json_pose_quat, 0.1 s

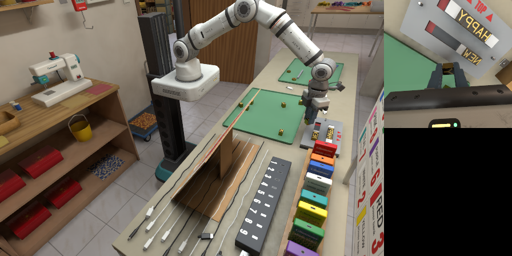R 719 -68 77, 0 0 -100, 64 -77 0, 21. Base. Camera 737 -964 642, -47 65 -59, 84 53 -9
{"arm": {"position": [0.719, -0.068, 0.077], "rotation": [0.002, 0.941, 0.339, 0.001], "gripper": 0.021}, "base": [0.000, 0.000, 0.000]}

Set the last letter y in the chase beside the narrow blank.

{"arm": {"position": [0.737, -0.062, 0.075], "rotation": [0.002, 0.863, 0.504, 0.001], "gripper": 0.015}}
